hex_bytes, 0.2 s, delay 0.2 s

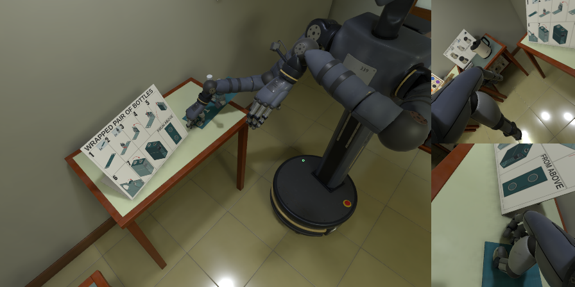R -145 981 909, -1 100 -1, -85 -2 -53, 10, tips 18 29 107, 18 65 107, 6 43 75, -10 40 66, -21 39 59. L 130 599 600, 0 100 0, 86 0 51, 96, tips 15 12 123, 21 -106 124, 4 -106 125, -13 -107 122, -28 -104 102. Base. Camera 981, -4 78 63, 100 5 0

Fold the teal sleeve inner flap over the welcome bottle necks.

8017FB80F800800800E5A800800800800800800800800800800800800800800800800800800800800800000800800800800800800800800800800800800800800800800800800
